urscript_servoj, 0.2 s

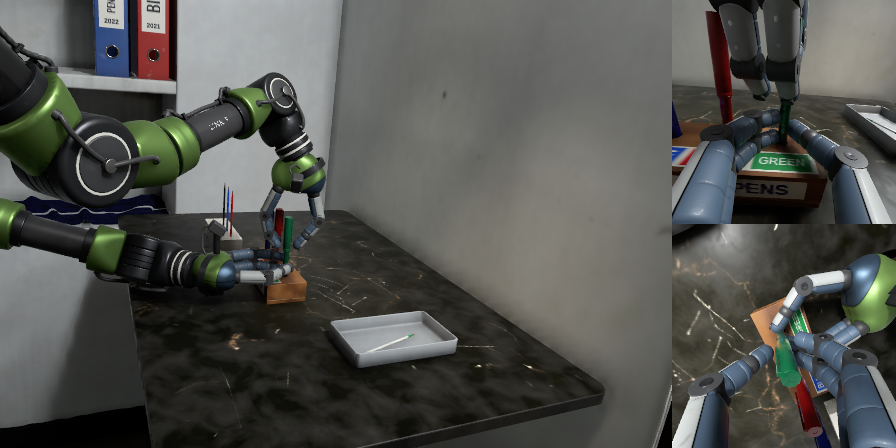R joints -41 36 70 -28 -86 -131, 572 149 861, -11 -3 -99, -97 20 10, 20, tips 0 -19 145, 12 18 147, -12 17 147. L joints -6 -15 90 115 -32 -30, 564 143 814, 100 9 0, 9 -100 -2, 4, tips 0 10 145, 12 -11 146, -12 -11 146. Torso joints 570. Base. Camera 347 -709 1161, 33 90 -29, 94 -31 9
servoj([-0.7169, 0.6340, 1.2135, -0.4931, -1.4950, -2.2892]) # right
rq_move(215) # right
set_thumb([0.000, -0.019, 0.145]) # right
set_index([0.012, 0.018, 0.147]) # right
set_middle([-0.012, 0.017, 0.147]) # right
servoj([-0.1103, -0.2700, 1.5747, 2.0070, -0.5564, -0.5211]) # left
rq_move(247) # left
set_thumb([0.000, 0.010, 0.145]) # left
set_index([0.012, -0.011, 0.146]) # left
set_middle([-0.012, -0.011, 0.146]) # left
set_torso([0.570])
set_base([0.000, 0.000, 0.0000])

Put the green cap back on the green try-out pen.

servoj([-0.7163, 0.6366, 1.2169, -0.4922, -1.5007, -2.2929]) # right
rq_move(214) # right
set_thumb([0.000, -0.020, 0.145]) # right
set_index([0.012, 0.019, 0.147]) # right
set_middle([-0.012, 0.018, 0.147]) # right
servoj([-0.1088, -0.2663, 1.5560, 2.0389, -0.5674, -0.5448]) # left
rq_move(255) # left
set_thumb([0.000, -0.003, 0.139]) # left
set_index([0.012, 0.002, 0.140]) # left
set_middle([-0.012, 0.001, 0.141]) # left
set_base([0.000, 0.000, -0.0001])
